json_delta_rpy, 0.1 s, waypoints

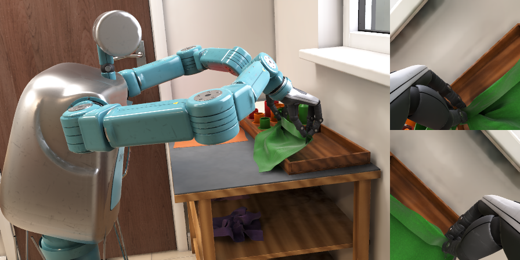R 704 -105 98, 12 1 -99, 99 9 12, 0, tips 16 38 124, 21 50 125, 6 50 125. L 685 87 97, 12 2 -99, -99 -9 -12, 0, tips 15 -39 124, 21 -53 126, 2 -50 124. Base. Camera 359 -1169 442, 4 96 -28, 99 -7 -9

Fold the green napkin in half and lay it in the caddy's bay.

{"right": {"position": {"x": 37.3, "y": 2.9, "z": -7.1}, "rotation": {"roll": 0.1, "pitch": -4.1, "yaw": 2.3}, "thumb": {"thumb_x": 3.8, "thumb_y": 32.3, "thumb_z": -16.0}, "index": {"index_x": -2.4, "index_y": -22.7, "index_z": -11.9}, "middle": {"middle_x": -1.3, "middle_y": -9.8, "middle_z": -5.4}}, "left": {"position": {"x": 23.2, "y": 0.8, "z": -9.1}, "rotation": {"roll": 0.2, "pitch": -2.1, "yaw": 1.0}, "thumb": {"thumb_x": 4.7, "thumb_y": -32.9, "thumb_z": -16.8}, "index": {"index_x": -2.4, "index_y": 22.8, "index_z": -11.4}, "middle": {"middle_x": 2.4, "middle_y": 9.4, "middle_z": -5.2}}, "base": {"forward": -0.5, "left": 0.0, "turn_left": 0.0}}
